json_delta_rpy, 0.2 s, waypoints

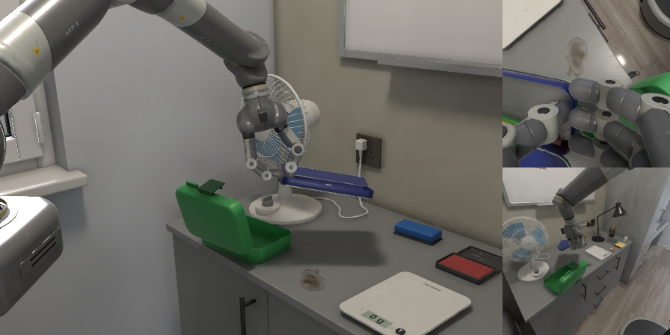R 616 -371 220, -22 -23 -95, -14 97 -20, 0, tips 0 -27 175, 30 -7 165, 0 -7 165, -30 -7 164. Camera -571 -473 634, 94 12 -31, 12 -99 -4

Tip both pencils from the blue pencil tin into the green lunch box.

{"arm": {"position": {"x": 16.7, "y": 23.6, "z": -3.3}, "rotation": {"roll": 5.6, "pitch": 0.8, "yaw": -7.5}, "thumb": {"thumb_x": 0.0, "thumb_y": 19.6, "thumb_z": -8.0}, "index": {"index_x": 0.0, "index_y": -5.9, "index_z": -3.0}, "middle": {"middle_x": 0.0, "middle_y": -6.9, "middle_z": -4.3}, "ring": {"ring_x": 0.0, "ring_y": -7.0, "ring_z": -4.2}}}
